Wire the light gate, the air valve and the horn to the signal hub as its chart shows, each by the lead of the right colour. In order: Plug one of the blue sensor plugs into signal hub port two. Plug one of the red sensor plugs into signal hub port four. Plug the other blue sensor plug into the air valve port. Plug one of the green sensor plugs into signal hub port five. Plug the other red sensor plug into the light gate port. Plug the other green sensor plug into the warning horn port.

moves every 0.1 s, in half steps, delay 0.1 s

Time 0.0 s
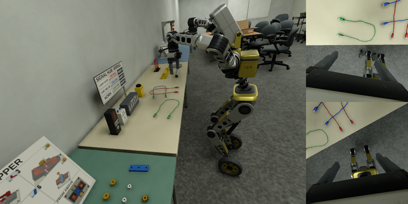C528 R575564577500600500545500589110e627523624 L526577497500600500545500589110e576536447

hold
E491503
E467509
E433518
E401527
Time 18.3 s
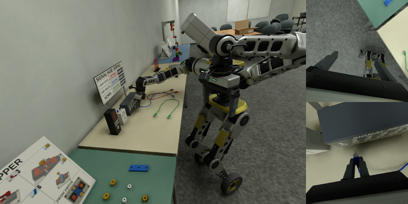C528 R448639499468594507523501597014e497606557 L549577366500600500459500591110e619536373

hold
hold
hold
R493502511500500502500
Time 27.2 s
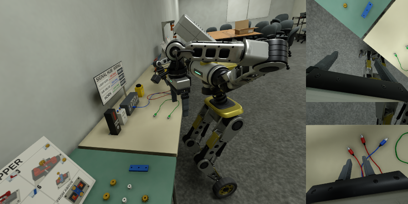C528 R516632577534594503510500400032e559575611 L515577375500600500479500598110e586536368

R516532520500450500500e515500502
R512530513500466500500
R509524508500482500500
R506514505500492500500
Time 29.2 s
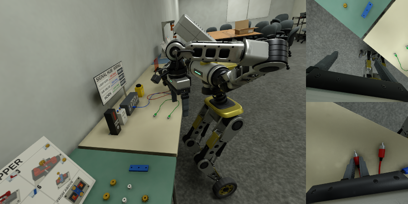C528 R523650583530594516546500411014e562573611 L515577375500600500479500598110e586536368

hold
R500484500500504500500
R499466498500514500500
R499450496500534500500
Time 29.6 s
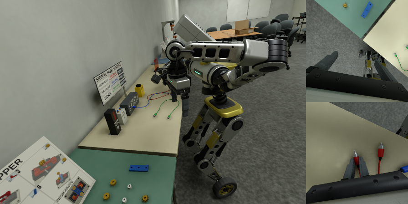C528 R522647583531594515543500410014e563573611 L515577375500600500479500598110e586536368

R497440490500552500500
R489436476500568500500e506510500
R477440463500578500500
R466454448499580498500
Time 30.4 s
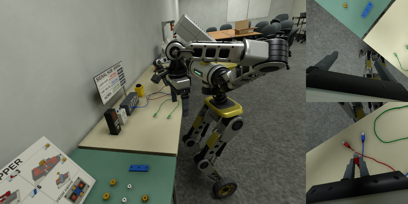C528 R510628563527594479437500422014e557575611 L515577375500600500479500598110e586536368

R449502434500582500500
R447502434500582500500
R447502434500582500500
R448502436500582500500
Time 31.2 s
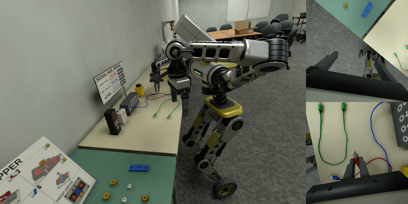C528 R488629536491594468404500528014e542579608 L515577375500600500479500598110e586536368

R447502441500582500500e419516465
R448502442500582500500
R447502447500584500500
R442510452500584500500
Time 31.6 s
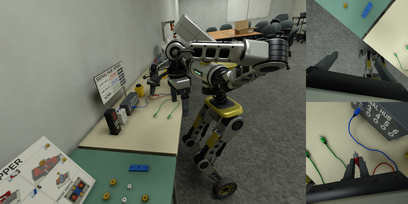C528 R476630523474594479438500579014e525583601 L515577375500600500479500598110e586536368

R438516460500582500500
R440522472500578500500
R440526486501574502500
R444532500499560502500e469512457
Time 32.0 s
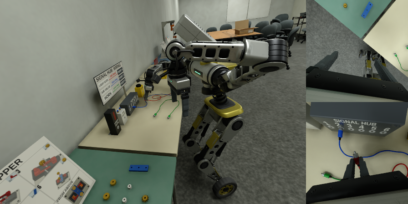C528 R461634515466594501501499600014e505589582 L515577375500600500479500598110e586536368

R448532507498542501500
R459526508500524500500
R473518506
R487510504
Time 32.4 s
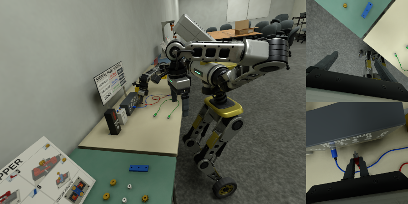C528 R451640517467594508522500597014e502591577 L515577375500600500479500598110e586536368

hold
hold
hold
R513500496499500498500
R529500493498500494500
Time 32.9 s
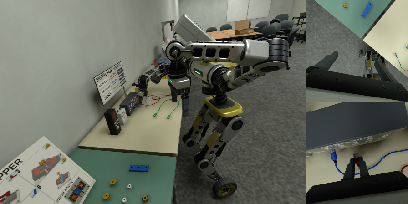C528 R451641517467594508522500598014e502591577 L515577375500600500479500598110e586536368

R551500489497500488500
R566500485495500485500
R572502483495500483500
R570506484497500482500
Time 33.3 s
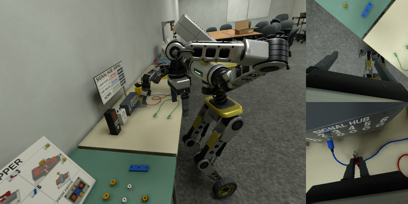C528 R461641515474596505522500598014e503592578 L515577375500600500479500598110e586536368

R557516487497500484500
R543526490496500487500e502506501
R526532495497500488500
R510530499498500492500
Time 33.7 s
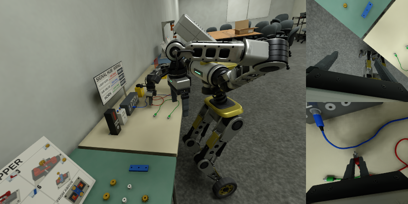C528 R474644512485599503522500598014e503594579 L515577375500600500479500598110e586536368

R504522499498500494500
R502514499
R500510500
hold
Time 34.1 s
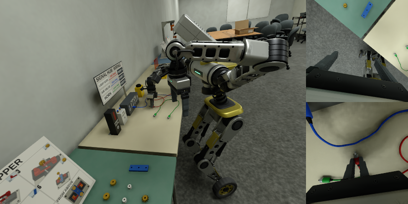C528 R476648511490599502522501598014e504595579 L515577376500600500479500598110e586536368

hold
R500500500
hold
hold
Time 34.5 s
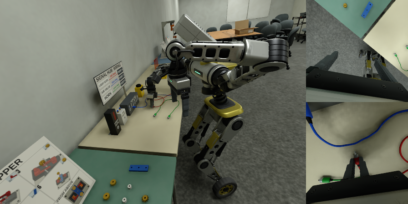C528 R476649511490599502522501598014e504595579 L515577375500600500479500598110e586536368

hold
R498500501500500500518
hold
hold
R500500500
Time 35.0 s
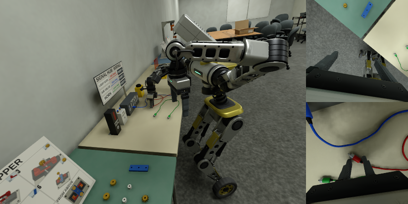C528 R475649511490599502522501598032e504595579 L515577375500600500479500598110e586536368

hold
R502498499501500504500
R502494499502500508500
R498482501504500513500
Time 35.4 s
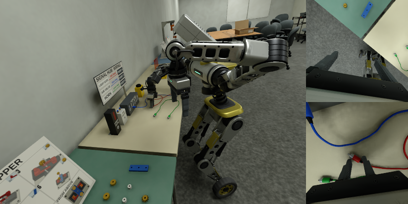C528 R476648511487599502522500598032e504595579 L515577375500600500479500598110e586536368

R498470499504500520500
R498466499505500524500
R498468501504500522500
R498474501505500515500
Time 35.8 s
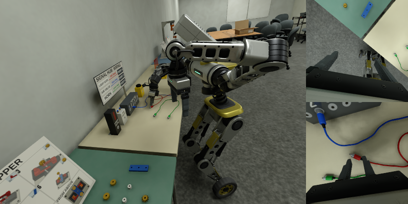C528 R475642511473596505522501598032e504593579 L515577375500600500479500598110e586536368

R498482501503502510500
R500492500
R500498500501500502500
hold
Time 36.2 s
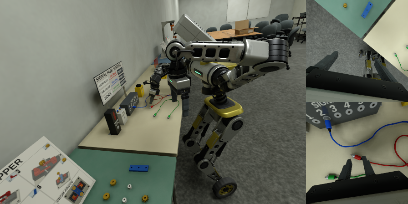C528 R475639511467594507523500597032e503592579 L515577375500600500479500598110e586536368

hold
R504488499
R510474499500496500500
R512466499500478500500
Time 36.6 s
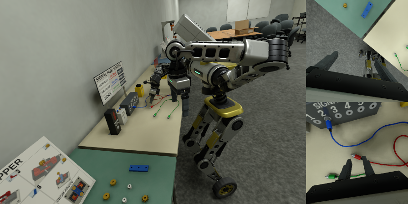C528 R476637511467594507522500598032e503592579 L515577375500600500479500598110e586536368

R513464502500458500500
R511476516500438500500
R507492525500426500500
R502514520500426500500
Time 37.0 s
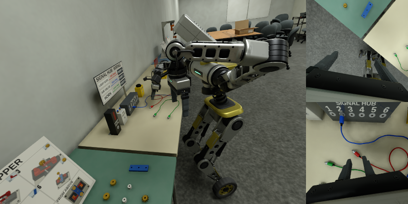C528 R478631514467594492478500598032e510588589 L515577375500600500479500598110e586536368

R497530509500430500500e540496536
R496534499500440500500e525498522
R494528495500454500500
R494524493500474500500
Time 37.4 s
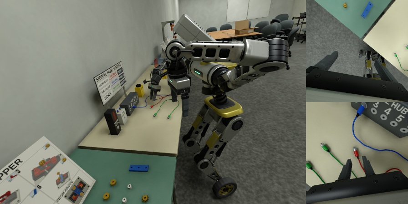C528 R478636515473594479440501580032e516587594 L515577375500600500479500598110e586536368

R496522495500490500500
R499514496500496500500
hold
hold
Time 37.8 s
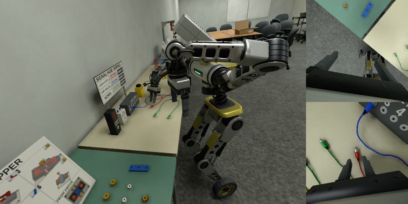C528 R477640514475594477433501575032e516589594 L515577375500600500479500598110e586536368

hold
R495510497
R492524494501500502500
R490536493
R489538491
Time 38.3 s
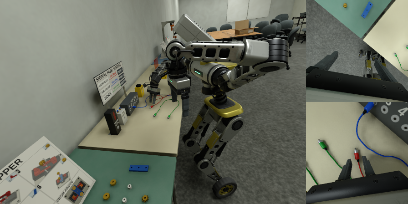C528 R476643513475594477433500575032e516590593 L515577375500600500479500598110e586536368

R492530494
R494518495
R497508497
hold
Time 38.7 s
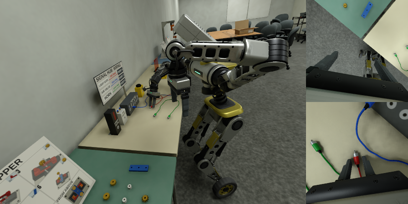C528 R474649512474594477433500575032e514593591 L515577375500600500479500598110e586536368

R500500500
R500500500500500500468
hold
hold
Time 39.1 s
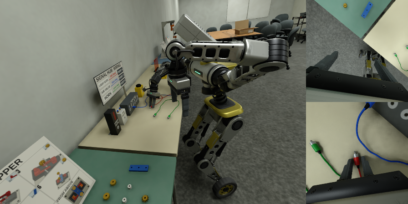C528 R474650512474594477433500575014e514593591 L515577375500600500479500598110e586536368

hold
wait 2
R500486500500502500500
R501468502500508500500
R497450503500528500500
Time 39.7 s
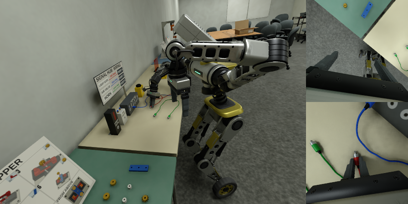C528 R474649512474594477434500575014e514593591 L515577375500600500479500598110e586536368

R491438505502550499500
R473434506502566499500e466478470
R452442508500576500500
R435478513500578500500
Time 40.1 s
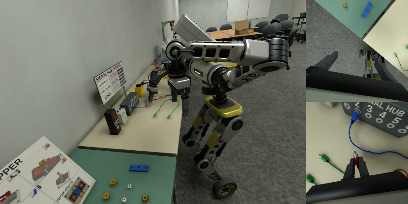C528 R470634513467594490470499595014e508588586 L515577375500600500479500598110e586536368

R427514515500572500500
R436532515500556500500
R450534513500536500500
R464530511500518500500
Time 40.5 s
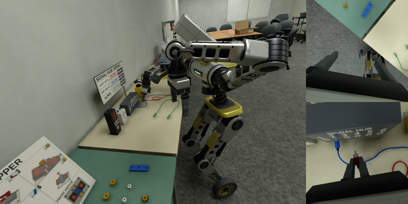C528 R457636516467594505515500599014e503590579 L515577375500600500479500598110e586536368

R475522507
R488510503
hold
R500500500
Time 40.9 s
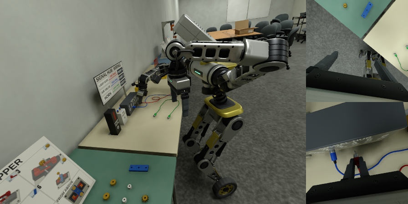C528 R451641517468594508523499597014e502592577 L515577375500600500479500598110e586536368

hold
R499500502
R492500509499500502500
R484500515499498502500
R481500514
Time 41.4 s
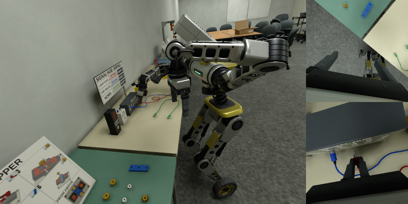C528 R450641518467594508523500597014e502592578 L515577375500600500479500598110e586536368

R483500505
R482498503
R478498504
R474500505
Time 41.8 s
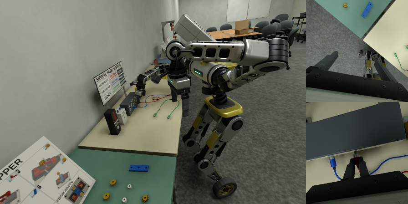C528 R446640520467594507522500598014e502592578 L515577375500600500479500598110e586536368

R471500507
hold
hold
hold
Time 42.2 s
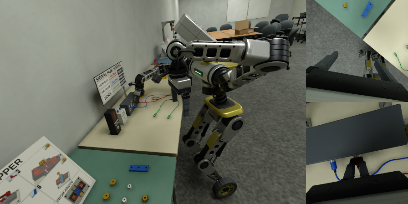C528 R445640520469595507522500598014e502592576 L516577375499600500479500598110e586536368

R492500502
R502502499e505496509
R506500498e501494504
hold
hold
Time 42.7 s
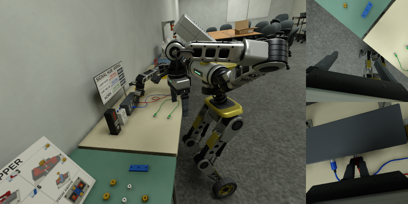C528 R445641520466594507522500598014e502591577 L515577375500600500479500598110e586536368

R504500499500500500511
R502500499
hold
hold
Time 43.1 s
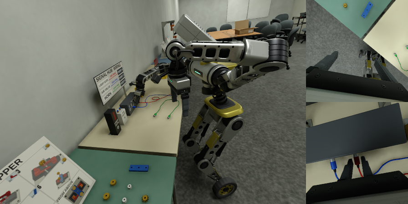C528 R445641520466594507522500598025e502591577 L515577375500600500479500598110e586536368

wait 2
R506486498500498500500
R514470498500494500500
R527458500500474500500
R539456505500452500507
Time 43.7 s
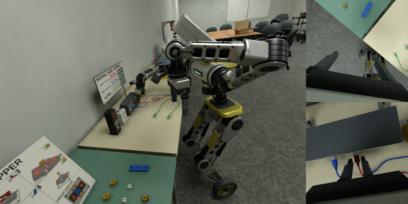C528 R447636520466594506517500599025e503589580 L515577375500600500479500598110e586536368

R554464513499434498500
R566478520499424498500
R572490525500420500500
R575498528500420500500
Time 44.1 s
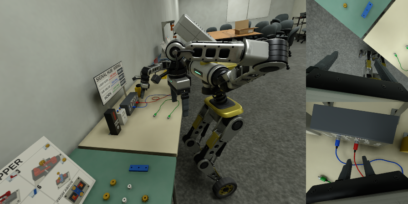C528 R458630523467594490473501596032e512587590 L515577375500600500479500598110e586536368

R577500529499420498500
R577502529499418498500
R576502532500418500500
R576502532500420500500
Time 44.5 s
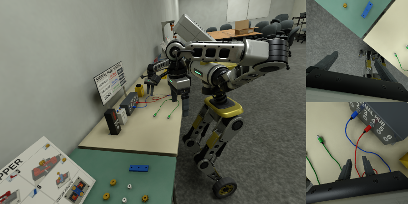C528 R477629530481594471418501557032e532583605 L515577375500600500479500598110e586536368

R577502534500420500500
R579504533500418500500
R579504535500418500500
R578502538500418500500
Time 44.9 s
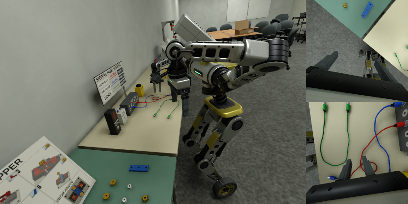C528 R492630536498594465400500507032e542579608 L515577375500600500479500598110e586536368

R578504538502418499500
R577506536502418499500
R572512533500422500500e526494505
R567520530500428500500e524500503
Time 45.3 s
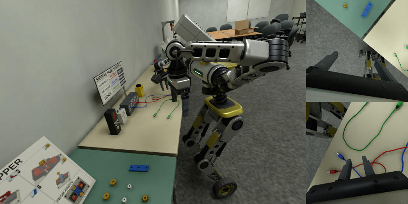C528 R509631544518594471415500447032e551576610 L515577375500600500479500598110e586536368

R554526522500438500500
R539532512499450498500
R524532505500468500500
R513526500500484500500
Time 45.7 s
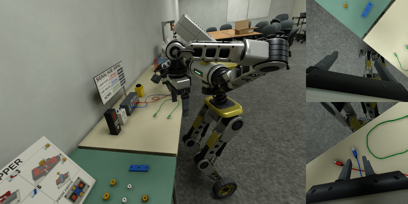C528 R522636549530594482449500414032e554575611 L515577375500600500479500598110e586536368

R506514498
hold
hold
hold
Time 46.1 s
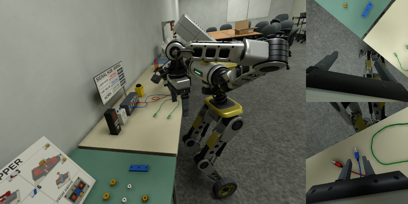C528 R523640549531594484455500411032e554576611 L515577375500600500479500598110e586536368

R502512499
R507526496
R511536495502498501500
R511540495
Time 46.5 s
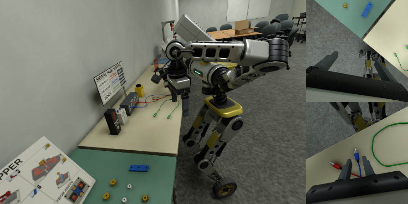C528 R524644548531594484455500411032e553576611 L515577375500600500479500598110e586536368

R509532495
R508520498
R504508499
hold
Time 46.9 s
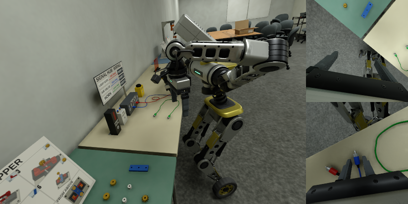C528 R526650548531594485456500410032e551577611 L515577375500600500479500598110e586536368

hold
R500500500500500500468
hold
hold
hold
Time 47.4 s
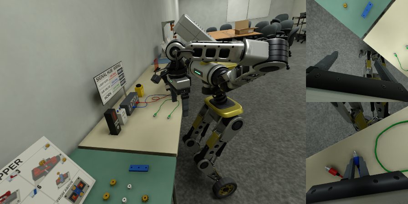C528 R526650548531594485456500410014e551577611 L515577375500600500479500598110e586536368

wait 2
R500482500500504500500
R498460499500512500500
R491432490500532500500
R483414478500552500500
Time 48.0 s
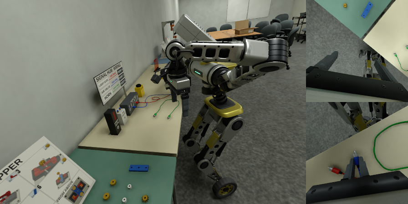C528 R526644547529594483449500414014e555575611 L515577375500600500479500598110e586536368

R462420449499566498500
R438440418498576499500
R421468400499582498500
R414490392500584500500
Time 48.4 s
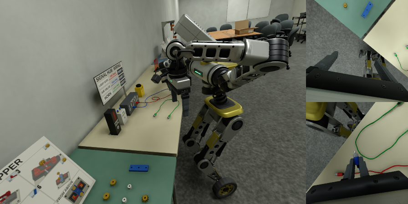C528 R518629537519594472417500444014e550576610 L515577375500600500479500598110e586536368

R414500392498584501500e378532448
R414502392498584501500
R413502394499582502500
R413502394501582502500
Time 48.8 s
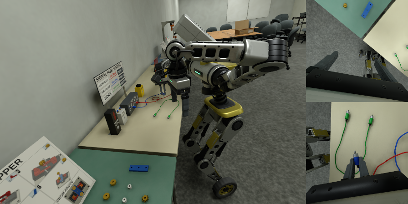C528 R497628510497594466401501512014e517585595 L515577376500600500479500598110e586536368

R413502396500584500500
R414502398500584500500
R414502398501582502500
R414504400501582502500
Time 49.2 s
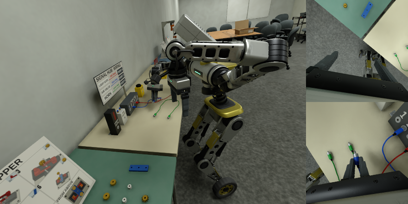C528 R480628491481594473422502562014e500588576 L515577375500600500479500598110e586536368

R415506402501584502500
R413508409501582502500e470492357
R408520429501578502500e486492373
R402532452501574504500
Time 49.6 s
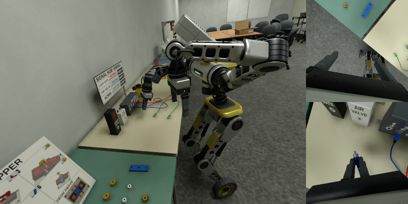C528 R461629469469595491474501596014e490588545 L515577375500600500479500598110e586536368

R410540478501560502500
R427540499501542502500
R445534510499522502500
R464524511501508502500
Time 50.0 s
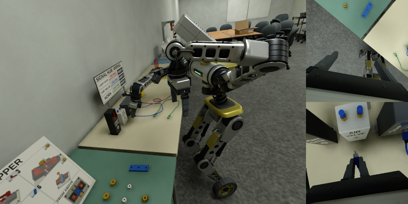C528 R443637463468595506519500598014e490589525 L515577375500600500479500598110e586536368

R479514508
hold
hold
hold
